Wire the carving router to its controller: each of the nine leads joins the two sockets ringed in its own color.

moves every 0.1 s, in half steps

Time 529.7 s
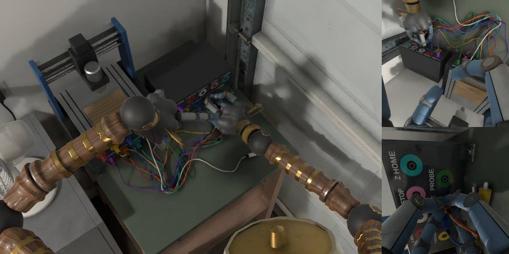C560 R510863486444527579454569444007t500490678i512496678m503516678r487502677e616823355 L474792422514588545505544411032t500526663i646500658m500474663r354500657e381761336

hold
R492506508
R500504496
R500504496
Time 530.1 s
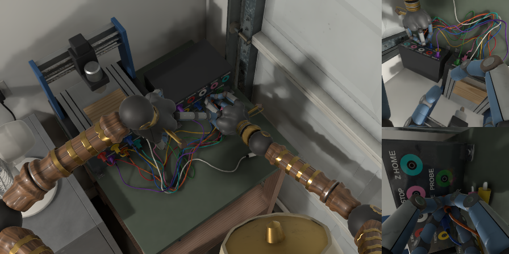C560 R510863486444526579454569444008t500489678i513496678m502516678r487502677e617823354 L473792423514588545506544410032t500526663i646500658m500474663r354500657e381761336

hold
R497502497
hold
R497504499
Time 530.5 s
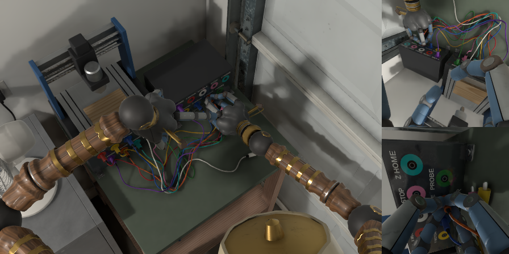C560 R510862486444526579454569444008t500489678i513496678m502516679r487502677e617824353 L473792423514588545506544411032t500526663i646500658m500474663r354500657e381761336

R493504505
R489504509t500521486i471504479m498468478r528498480
Rt500514491i479504486m498476485r521498487
R494506507t500501497i495504495m498491495r505498496
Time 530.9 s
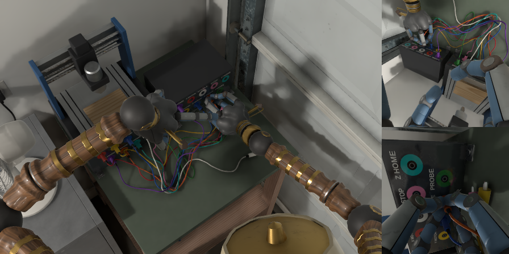C560 R510862486444526579454569444008t500489678i513496678m502516679r487502677e617823353 L474792422514588545505544411032t500526663i646500658m500474663r354500657e381761336

R499504503t500492500i506504500m498503499r494498501
R502504499t500491501i508504501m497504501r493498502
R502504499i509505501m497505501r493499502
R504504494i510506502 L505504498499502503500t500497500m500503500
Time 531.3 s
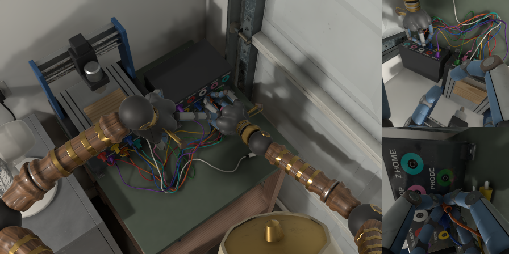C560 R510862486444527579454569444020t500481678i515493677m500520679r481500678e617823354 L473792423514588545505544410032t500526663i646500658m500474663r354500657e381761336

R516496478i510507502m499503500 L525534498493510505500t500495500m500505500
R531488462499502507500i511507503r499500500 L546566500486518508500t500495500m500505500
R539474454497506508500i509508503m500501500r501500500e538526453 L556580499483522512500t500495500m500505500e542514547
R542460451495510509500i506507502m501499500e537526449 L558578498484522514500t500498500m500502500e547510547
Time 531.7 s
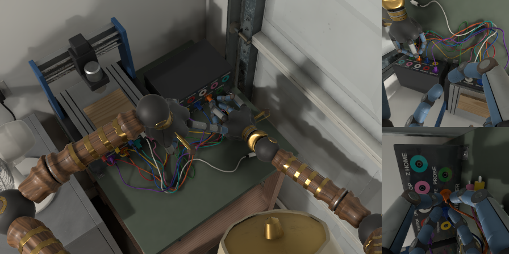C560 R516859478446527580451567444024t500479679i526502679m499522679r479500679e625826347 L483807423513593533490535407020t500519663i646500658m500480663r354500657e387763342

R547452449491516510500i498501500e538520453 L556578497483522512500t500498499i498500501m500504498r501500501e551514547
R555450452485522511500t500496500i499498499m501502500r496500500e534518454 L553580496483522512500t500498500i500500499m500502500r501500500e553518546
R567456453481526513500t500491500i504497499m500509500r490500500e527524451 L553580496485522511500t500498499i500500501m500503498r501500501e557520545
R576464455480530513500t500486500i511498500m500514500r485500500 L554580498484522509500t500495497i497500503m500507496r503500503e561522545
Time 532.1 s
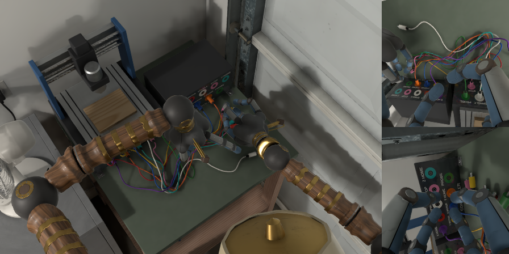C560 R530849467458532585436556447034t500473679i527501679m500526679r473500679e633831336 L494825422510598519471521407014t500517662i645500658m500483662r357500660e398767352

R584472458478534514500t500484500i515499500m500517500r484500500 L554580498484522509500t500499500i501500500m500501500r497500498e565522543
R587476459473536514500t500489500r488500500 L552578499485522511500t500498499i497500502m500503498r500500499
R588476457473538514500 L552576499487520510500t500502502i502500498m500497503r497500497
R588476457475538513500 L551574497488518507500r497500497
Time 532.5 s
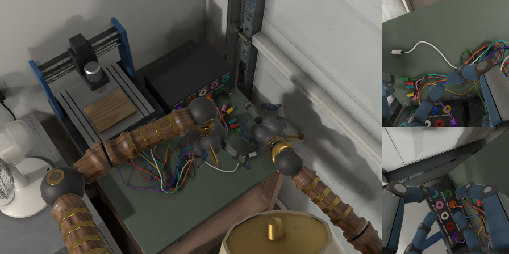C560 R549845458477545586418539458062t500459679i540500679m500541679r460500679e634837324 L506843422504600506455507411011t500516662i644500659m500485661r358500661e413772361

R591476458475538513500 L549572498488516507500e568522531
R586478462475536513500 L545564498490514507500
R553486477484522507500 L527538497495508504500r495500496
R517496490 L507512497
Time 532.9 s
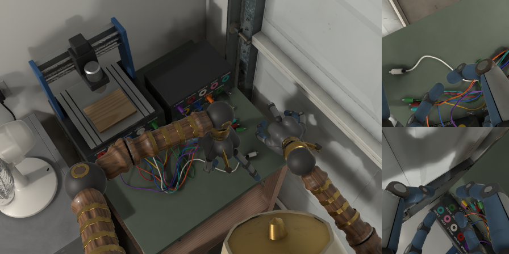C560 R564842452490555583409528470063t500459679i540500679m500541679r459500679e633840319 L514854421500600500448499415014t500517663i646500657m500483663r355500659e425776366

L497498499r498500498
R497498497500502500500
hold
hold
R501498497
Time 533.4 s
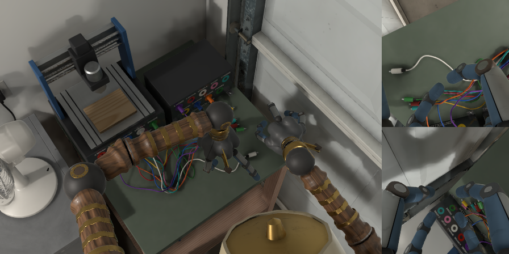C560 R563842452490555583408528471063t500459679i540500679m500541679r459500679e632841319 L513854421500600500448500415014t500517663i646500657m500483663r354500658e425776366

L497512499500502500500t500506500m500494500
L492536501500504500500t500508500m500492500
L489554505500504500500
L487558506500504500500e507524495
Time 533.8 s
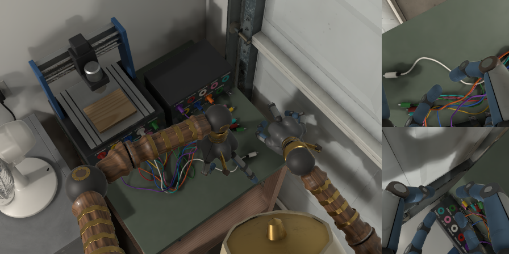C560 R564842452490555583408528471063t500459679i540500679m500541679r459500679e633841319 L512861422500600500446500416028t500524663i646500657m500477663r354500658e425780365

L489550505e507518497
L492542501502502499500
L495538498
L496532500
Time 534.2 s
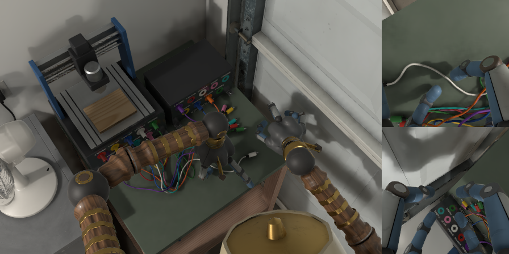C560 R564842452490555583408528471063t500459679i540500679m500541679r459500679e633840319 L511872423500600500445500417030t500525663i646500657m500475663r354500658e426784363

L498520501
L499508498500502500500
hold
L498502496500500500500
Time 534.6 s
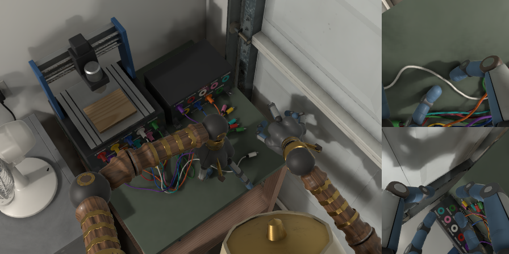C560 R564841452490555583408528471063t500459679i540500679m500541679r459500679e632840319 L510874423500600500444500417029t500525662i646500657m500476662r353500657e427785363

Lt500496501m500504501
hold
Lt500496500m500504500
Lt500495500m500505500
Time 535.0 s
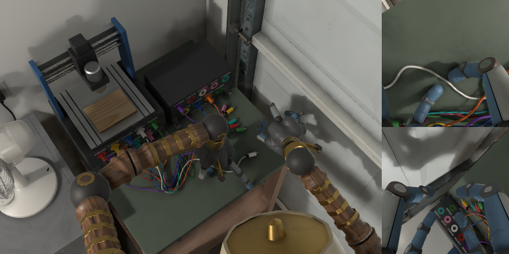C560 R564842452490555583408528471063t500459679i540500679m500541679r459500679e632840319 L510874423500600500444500417021t500520662i646500657m500480663r354500657e427785363

Lm500505500
Lt500496501
Lt500496501m500504501
Lt500496501m500504501
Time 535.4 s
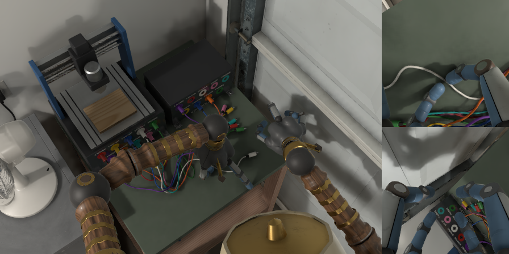C560 R564842452490555583408528471063t500459679i540500679m500541679r459500679e632840319 L510874423500600500444500417010t500514662i646500657m500485662r354500657e427785363

Lt500496500m500504500
Lt500495500m500505500
Lm500504500
Lt500496501m500504501
